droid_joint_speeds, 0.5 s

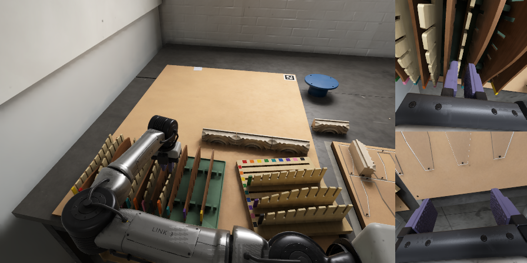R joints 87 77 -75 128 97 -100 52, 379 -360 220, 0 0 -100, 0 -100 0, 94. L joints 99 91 -102 103 -91 87 12, 387 574 138, 0 0 -100, 1 -100 0, 15. Torso joints 243. Camera -130 357 756, 75 16 -64, 20 -98 -1

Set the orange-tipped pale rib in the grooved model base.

[0.00, 0.00, 0.00, 0.00, 0.00, 0.00, 0.00, 0.00, -0.09, -0.01, -0.05, -0.01, -0.03, -0.13, 0.00, 0.84, 0.000]
